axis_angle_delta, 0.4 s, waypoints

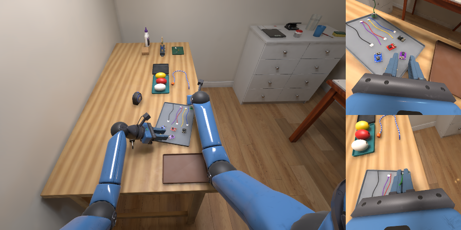R 792 -261 91, 73 -13 -67, -18 -98 0, 5. L 618 -64 45, 15 -84 -52, -98 -18 0, 30. Camera 110 -15 707, 69 -13 -72, -18 -98 0

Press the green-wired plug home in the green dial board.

right position: -0.1 0.0 0.0; rotation: 0.24 -0.81 0.53 0.1; gripper: 2.9
